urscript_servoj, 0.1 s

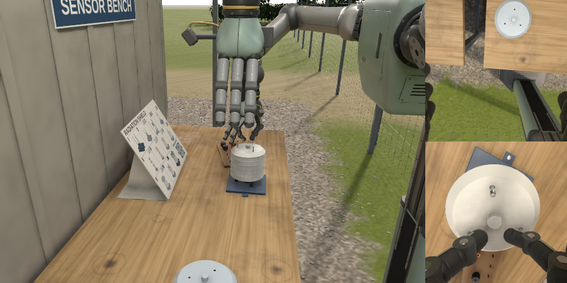R joints 98 52 -117 118 -66 -7 122, 451 -252 200, 4 4 -100, 86 51 5, 16, tips 0 -18 144, 23 79 144, 0 15 145, -23 83 143. L joints 156 52 -140 113 -84 36 -133, 449 352 496, 0 0 -100, 0 -100 0, 126, tips 0 76 145, 23 -74 147, 0 -74 147, -23 -74 147. Torso joints 944. Base. Camera 409 933 660, 14 -92 -38, -99 -15 0
servoj([1.7029, 0.9076, -2.0475, 2.0526, -1.1487, -0.1178, 2.1353]) # right
rq_move(223) # right
set_thumb([0.000, -0.018, 0.144]) # right
set_index([0.023, 0.079, 0.144]) # right
set_middle([0.000, 0.015, 0.145]) # right
set_ring([-0.023, 0.083, 0.143]) # right
servoj([2.7166, 0.8989, -2.4369, 1.9762, -1.4576, 0.6197, -2.3269]) # left
rq_move(0) # left
set_thumb([0.000, 0.076, 0.145]) # left
set_index([0.023, -0.074, 0.147]) # left
set_middle([0.000, -0.074, 0.147]) # left
set_ring([-0.023, -0.074, 0.147]) # left
set_torso([0.944])
set_base([0.000, 0.000, 0.0000])

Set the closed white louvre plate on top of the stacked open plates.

servoj([1.7449, 0.9776, -2.0367, 2.0356, -1.1877, -0.0694, 2.0562]) # right
rq_move(218) # right
set_thumb([0.000, -0.019, 0.144]) # right
set_index([0.023, 0.086, 0.141]) # right
set_middle([0.000, 0.017, 0.145]) # right
set_ring([-0.023, 0.090, 0.139]) # right
servoj([2.7162, 0.8977, -2.4358, 1.9768, -1.4572, 0.6203, -2.3249]) # left
set_base([0.000, 0.000, -0.0001])
